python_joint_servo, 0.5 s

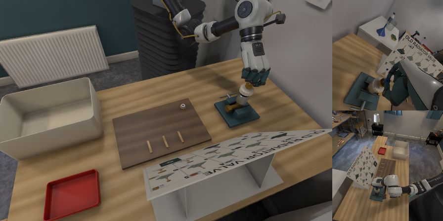R joints 47 1 84 -21 -93 28, 624 -305 174, 3 -2 -100, 81 -59 4, 3, tips 17 34 107, 18 58 109, 7 45 63, -10 42 57, -22 42 51. Torso joints 301. Base. Camera 703 -824 584, -41 45 -79, 75 67 -1
arm.servo_j([0.823, 0.024, 1.463, -0.362, -1.625, 0.487])
arm.gripper.move(0.003)
arm.move_thumb(0.017, 0.034, 0.107)
arm.move_index(0.018, 0.058, 0.109)
arm.move_middle(0.007, 0.045, 0.063)
arm.move_ring(-0.010, 0.042, 0.057)
arm.move_little(-0.022, 0.042, 0.051)
torso.move(0.301)
base.move(0.000, 0.000, 0.000)

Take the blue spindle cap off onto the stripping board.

arm.servo_j([0.831, 0.024, 1.461, -0.360, -1.634, 0.484])
arm.gripper.move(0.000)
arm.move_thumb(0.021, 0.057, 0.090)
arm.move_index(0.024, 0.035, 0.091)
arm.move_ring(-0.010, 0.042, 0.056)
arm.move_little(-0.021, 0.041, 0.052)
